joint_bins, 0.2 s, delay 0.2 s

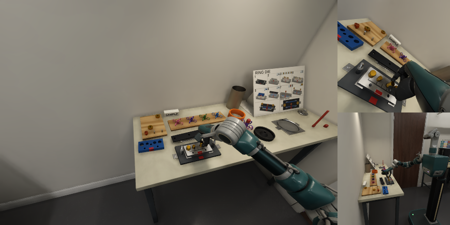R joints 18 58 -16 124 44 -78 35, 493 -255 58, 4 0 -100, 100 5 4, 4, tips 15 34 124, 16 60 125, 7 45 64, -10 42 57, -21 41 52. Torso joints 618. Base. Head -11 38. Camera 137 -21 552, 77 -15 -62, -19 -98 0

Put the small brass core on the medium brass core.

126 127 127 127 126 130 128 0 128 128 128 128 128 128 128 128 128 128 128 128 128 128 128 128 128 128 128 128 128
